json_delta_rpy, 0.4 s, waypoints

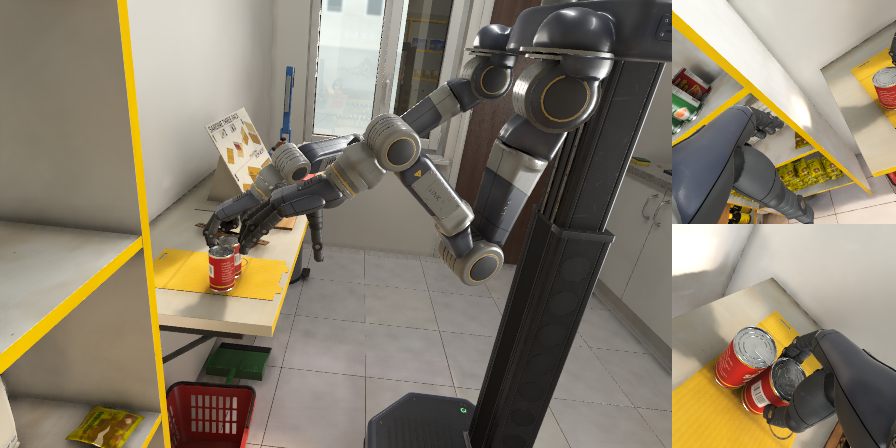R 639 81 910, 8 4 -100, 96 25 9, 50, tips 15 15 125, 24 80 126, 6 80 126, -10 43 56, -22 42 51. L 475 317 1046, 17 3 -98, -97 -18 -18, 96, tips 15 12 123, 21 -106 124, 4 -106 125, -13 -107 122, -28 -104 102. Camera 369 905 1348, 4 -92 -39, -99 -8 9

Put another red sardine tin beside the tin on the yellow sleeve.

{"right": {"position": {"x": -0.3, "y": -0.3, "z": -1.3}, "rotation": {"roll": -0.1, "pitch": 0.1, "yaw": 0.0}, "grip": 0.62, "thumb": {"thumb_x": 0.0, "thumb_y": -4.0, "thumb_z": 0.0}, "index": {"index_x": 0.0, "index_y": 4.0, "index_z": 0.0}, "middle": {"middle_x": 0.0, "middle_y": 4.0, "middle_z": 0.0}, "ring": {"ring_x": 0.0, "ring_y": -1.0, "ring_z": 4.0}, "little": {"little_x": 1.0, "little_y": -3.0, "little_z": 3.0}}, "left": {"position": {"x": 0.5, "y": 0.4, "z": -0.3}}}
